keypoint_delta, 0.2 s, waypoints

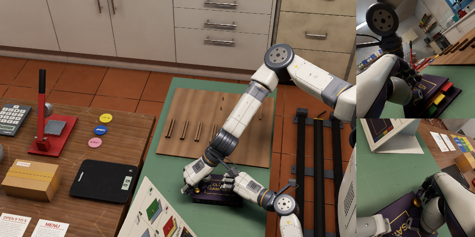R 15 1279 924, 1 100 1, -93 1 -38, 13, tips 17 27 106, 17 67 108, 6 44 74, -10 41 65, -22 39 59. L 127 1255 934, -56 71 43, 56 70 -44, 13, tips 15 -34 124, 21 -62 126, 4 -62 125, -12 -63 122, -28 -65 109. Base. Camera 1304, -3 71 71, 100 4 0

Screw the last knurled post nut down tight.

R497501502493500500506500494t500499500i500499500m500500500r500500501l500500500 L497511501517519486487485509t499525503i500500500m500500500r500499500 B500500500
